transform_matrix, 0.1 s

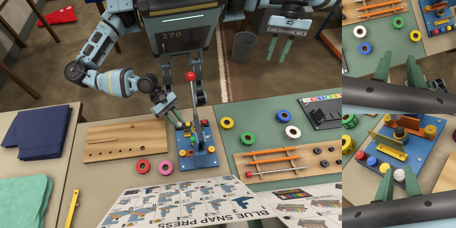R 520 -77 59, 59 49 -65, 63 -77 -1, 20. L 447 274 282, 46 -24 -85, -46 -89 0, 28. Base. Camera 900 -88 734, -54 -2 -84, 10 99 -9
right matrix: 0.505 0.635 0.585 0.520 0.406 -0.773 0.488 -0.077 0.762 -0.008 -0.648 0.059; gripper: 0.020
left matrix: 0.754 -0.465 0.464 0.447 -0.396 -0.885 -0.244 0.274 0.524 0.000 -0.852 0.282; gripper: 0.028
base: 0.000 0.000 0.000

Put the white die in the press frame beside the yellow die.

right matrix: 0.504 0.635 0.586 0.519 0.406 -0.773 0.488 -0.077 0.762 -0.008 -0.647 0.057; gripper: 0.011
left matrix: 0.754 -0.465 0.464 0.448 -0.396 -0.886 -0.244 0.274 0.524 0.000 -0.852 0.282
